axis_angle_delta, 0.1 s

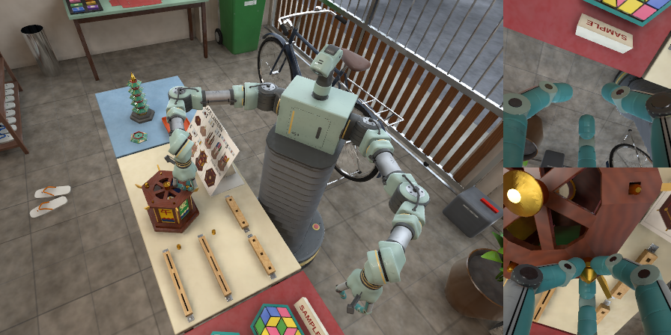R 485 -350 219, 0 0 -100, -80 60 0, 8, tips 0 -11 145, 11 6 145, -10 6 145. L 629 369 305, 0 0 -100, 28 -96 0, 34, tips 0 25 147, 22 -13 147, -21 -13 147. Base. Camera 1066 175 1241, -60 -25 -76, -46 89 7

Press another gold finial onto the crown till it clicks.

right position: -0.1 0.1 -0.7; gripper: 1.9; thumb: 0.0 2.2 -1.4; index: -3.0 -1.5 -2.4; middle: 3.0 -1.5 -2.3
left position: 0.0 0.0 0.0; gripper: 3.4; thumb: 0.0 0.0 0.0; index: 0.0 0.1 0.1; middle: 0.0 0.0 0.0
base: 0.0 0.0 0.0
